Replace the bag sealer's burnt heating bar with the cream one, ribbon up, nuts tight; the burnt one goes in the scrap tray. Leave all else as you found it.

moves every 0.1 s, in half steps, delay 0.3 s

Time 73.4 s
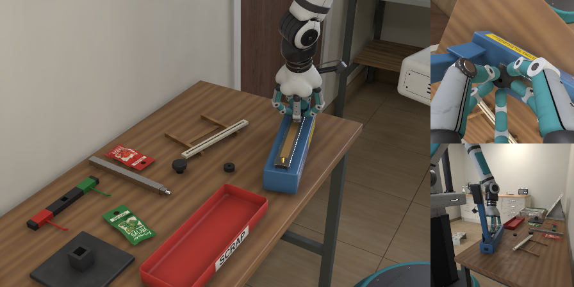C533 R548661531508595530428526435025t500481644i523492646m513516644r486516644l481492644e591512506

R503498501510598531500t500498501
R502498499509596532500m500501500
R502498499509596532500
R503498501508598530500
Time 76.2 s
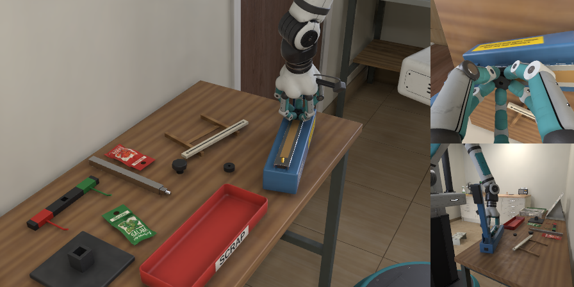C533 R548662531508595530403514481020t500481646i518494646m510513643r487514645l482494645e590512507

R503504501491402468500
R503504501491402468500t499509495i490500495r507497497l506502497
R504504500492420474500t500505498i494500497m498499499r504499499l503501499
R504502500497458486500t500499500i499500499m499500499r500500501l500501500
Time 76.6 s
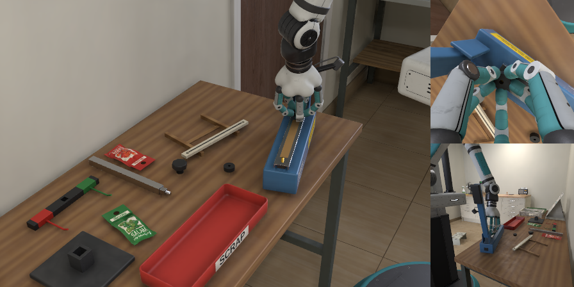C533 R548662531508595530439528426020t500482646i518493646m511513645r489513644l483494644e590512507

R504502500t500496502i500500499r499501501l499500501
R503500498m500500499r499501500l499500500
R503498498501520506500t500496502i501500500m500501500r499502500l498500500
R503496498506560519500t500496501m501501500
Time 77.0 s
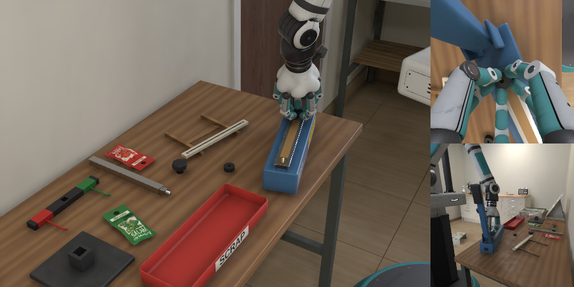C533 R548661531509595530491530405018t500485644i519493646m512514645r489513644l483493644e590512506

R502496499508590527500t500493501i504499500m502503500r498503500l496500500
R502496499509598532500i503499500l496499500
R502498499509598532500i503499500m502503501r498503501
R502498499509598532500t500498500i502500500m501503501r498503501l498500501
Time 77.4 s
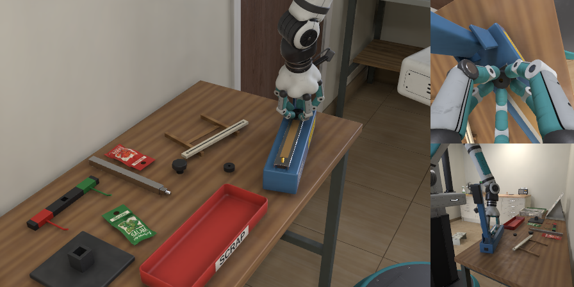C533 R548661531509595530462531413023t500480646i520493646m513515645r488515645l481493645e591512506

R502498499508598530500m501503502r499504502l499500502
R502498499508596530500i502500500m501503501r499503501l499500501
R503498501509596532500l499500501
R503498501509598532500
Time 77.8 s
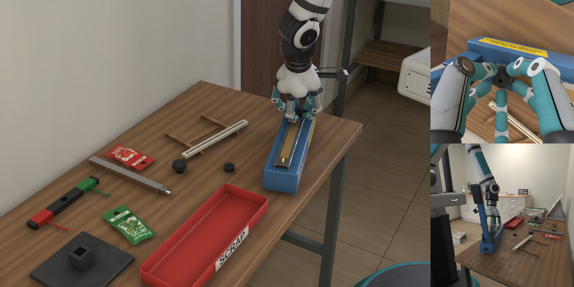C533 R547661531509595530408519465031t500475646i523492646m515518645r486518645l477492645e591512506

R503498501508598530500
R503498501509598529500r500501500
R502498499510598531500
R502498499509596532500
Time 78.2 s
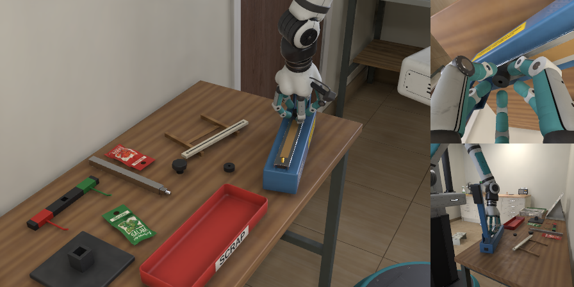C533 R547661531509595530407497537035t500475646i525492646m515520646r485520646l476492646e591512506

R504498500509596532500
R504498500508598530500
R503502501508598530500t500502500i498501500m498498500r501498500l503501500
R502506503509596532500t500504500i496501500m497497500r502497500l504501500
